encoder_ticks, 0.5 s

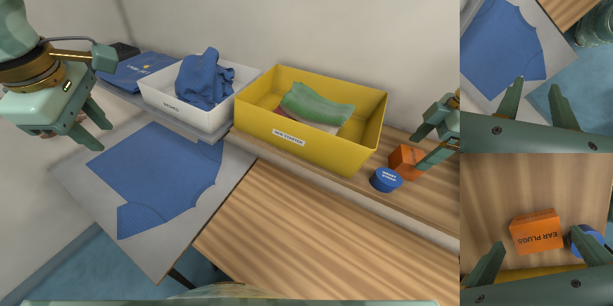R joints 114 78 -108 102 -122 114 104, 390 -452 510, 0 0 -100, -88 47 0, 92. L joints 126 59 -98 131 -111 112 -56, 340 234 607, 21 1 -98, -98 0 -21, 36. Torso joints 540. Base. Head 0 48. Camera 98 0 826, 67 0 -74, 0 -100 0
3345,2936,820,3212,657,3346,3231,92,3476,2723,933,3536,789,3319,1415,36,540,0,0,2048,2048,2593

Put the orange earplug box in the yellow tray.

3298,2946,817,3220,668,3281,3262,92,3476,2723,933,3536,789,3319,1415,36,540,0,0,2048,2048,2593
